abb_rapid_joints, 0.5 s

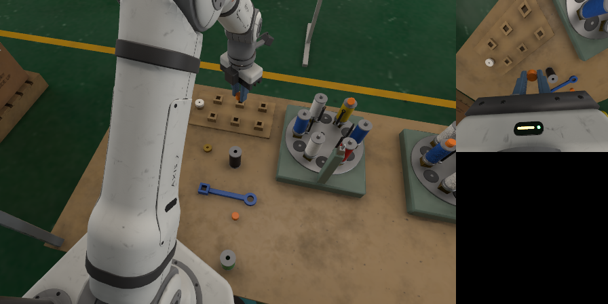R joints -20 38 98 0 43 28, 585 191 1006, 0 1 -100, -15 -99 0, 21. Torso joints 611. Base. Camera 130 -116 1605, 40 31 -86, 60 -80 -1
MoveAbsJ [-19.9,38.1,98.5,0.4,43.3,28.0], vmax, fine, tool0;
g_MoveTo 20.7;
Set_torso [610.7];
Set_base [0.0,0.0,0.0];

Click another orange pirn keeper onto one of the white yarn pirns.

MoveAbsJ [-8.1,45.5,81.4,0.0,53.0,16.5], vmax, fine, tool0;
g_MoveTo 0.0;
